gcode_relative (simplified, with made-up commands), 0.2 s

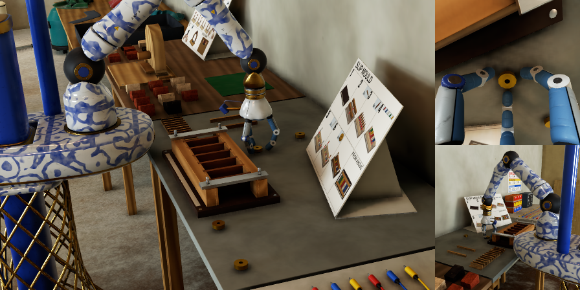R 520 -38 880, 0 0 -100, 70 71 0, 46, tips 0 -31 146, 27 16 146, -27 15 146. Base. Camera 174 -1885 1638, 12 92 -37, 99 -15 -7

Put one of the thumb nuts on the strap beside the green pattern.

G91 G1 X-0.4 Y0.0 Z-0.8 A0.0 B0.0 C0.0 S46.1
